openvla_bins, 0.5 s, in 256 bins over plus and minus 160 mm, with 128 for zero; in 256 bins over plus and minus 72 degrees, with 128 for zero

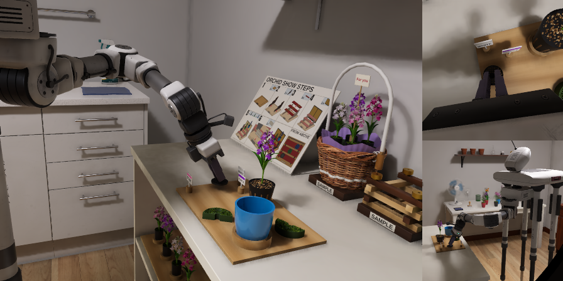R 21 93 935, 38 82 43, 40 27 -87, 11. Base. Camera 398, 6 -96 -28

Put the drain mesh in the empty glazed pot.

155 115 43 124 125 139 19 128 128 128
